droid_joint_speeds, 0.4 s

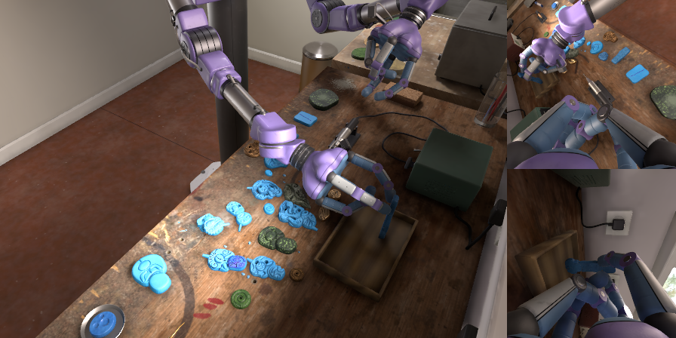R joints 46 1 39 80 -25 -25, 973 -175 71, 92 34 -18, 36 -62 70, 0, tips 0 37 115, 28 1 179, 5 34 181, 20 0 137. L joints 43 -6 78 90 -133 94, 704 25 156, 11 -70 -71, -92 -34 19, 0, tips 0 -37 116, -21 1 136, 0 -37 179, -37 1 179. Camera 1265 -659 660, -62 38 -69, 52 85 0

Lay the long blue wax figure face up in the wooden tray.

[-0.13, 0.00, 0.23, -0.29, -0.01, 0.33, 1.00, 0.000, 0.000, 0.000, 0.000, 0.000, 0.000, 0.000, 0.000, 0.000, 0.000, 0.000, 0.000, 0.00, 0.00, 0.00, 0.00, 0.00, 0.00, 1.00, 0.000, 0.000, 0.000, 0.000, 0.000, 0.000, 0.000, 0.000, 0.000, 0.000, 0.000, 0.000]
